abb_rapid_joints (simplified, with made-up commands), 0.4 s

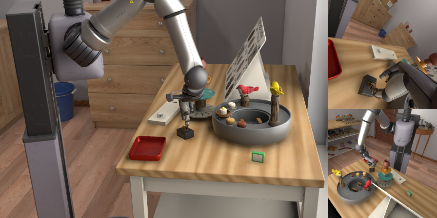R joints 133 7 -19 114 -123 54 19, 377 -188 60, 0 0 -100, -4 100 0, 18, tips 13 18 104, 13 61 105, 5 36 63, -8 34 56. Torso joints 758. Base. Camera 112 -1516 672, 13 91 -39, 99 -16 -5
MoveAbsJ [133.2,7.2,-19.2,114.3,-122.6,53.6,18.7], v10, fine, tool0;
g_MoveTo 17.5;
Set_thumb [12.8,18.4,104.3];
Set_index [12.9,60.7,104.8];
Set_middle [5.1,36.3,62.7];
Set_ring [-8.4,33.8,55.8];
Set_torso [758.4];
Set_base [0.0,0.0,0.0];

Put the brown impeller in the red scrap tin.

MoveAbsJ [129.3,8.8,-17.9,112.8,-121.0,51.5,16.2], v60, fine, tool0;
g_MoveTo 17.7;
Set_thumb [12.8,17.7,104.3];
Set_index [12.7,60.9,104.9];
Set_middle [5.1,36.4,62.3];
Set_ring [-8.4,33.8,55.2];
Set_base [-0.2,0.0,0.0];
